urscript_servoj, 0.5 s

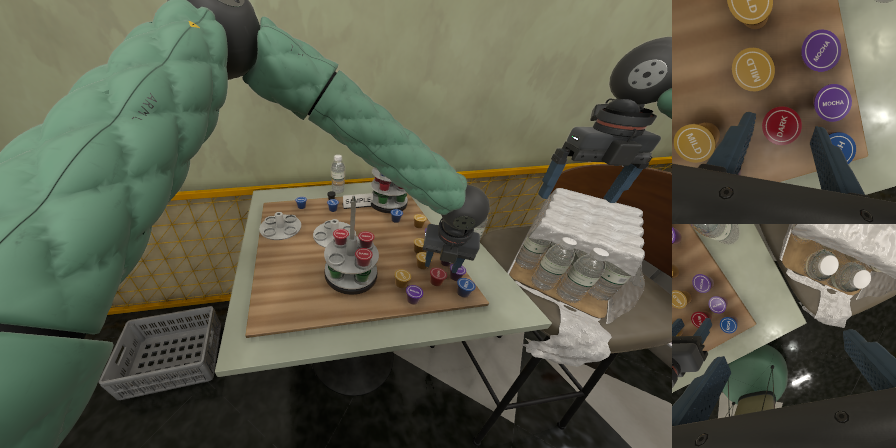R joints 101 67 -83 114 -80 104 -132, 669 -399 301, 0 0 -100, 0 -100 0, 110. L joints 117 3 -124 106 94 -52 87, 671 -189 78, 24 -5 -97, -21 -98 0, 54. Torso joints 541. Base. Camera 149 6 566, 80 12 -59, 14 -99 -1
servoj([1.7614, 1.1752, -1.4486, 1.9824, -1.3884, 1.8114, -2.3087]) # right
rq_move(0) # right
servoj([2.0404, 0.0468, -2.1620, 1.8483, 1.6421, -0.9048, 1.5100]) # left
rq_move(129) # left
set_torso([0.541])
set_base([0.000, 0.000, 0.0000])

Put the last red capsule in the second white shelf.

servoj([1.7605, 1.1756, -1.4490, 1.9829, -1.3891, 1.8105, -2.3087]) # right
servoj([2.0093, 0.0284, -2.1902, 1.8411, 1.6004, -0.8795, 1.5410]) # left
set_base([0.000, 0.000, 0.0002])
